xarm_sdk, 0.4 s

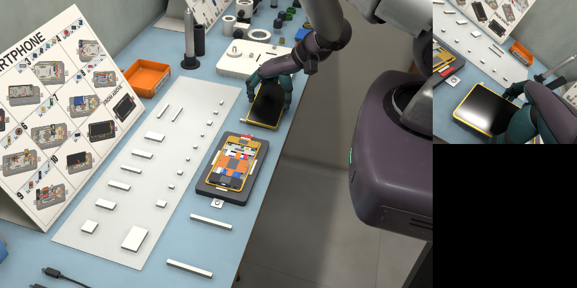R 363 -333 30, 6 1 -100, 100 3 6, 74, tips 16 -1 125, 23 88 125, 7 89 125, -10 40 63, -21 40 57. Camera 189 556 674, 25 -71 -66, -94 -34 1
arm.set_servo_cartesian([362.9, -332.8, 30.4, 176.4, -0.6, 91.6])
arm.set_gripper_position(656)
arm.move_thumb(16.0, -0.6, 124.7)
arm.move_index(23.5, 88.5, 125.3)
arm.move_middle(6.6, 88.5, 125.5)
arm.move_ring(-9.7, 40.1, 62.9)
arm.move_little(-21.0, 39.6, 57.1)

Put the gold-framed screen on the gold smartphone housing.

arm.set_servo_cartesian([363.8, -327.3, 40.1, 176.5, -0.6, 91.6])
arm.set_gripper_position(525)
arm.move_thumb(14.8, 16.4, 125.7)
arm.move_index(22.6, 79.1, 125.4)
arm.move_middle(6.5, 79.6, 124.5)
arm.move_ring(-9.7, 40.0, 59.1)
arm.move_little(-20.9, 39.6, 54.3)
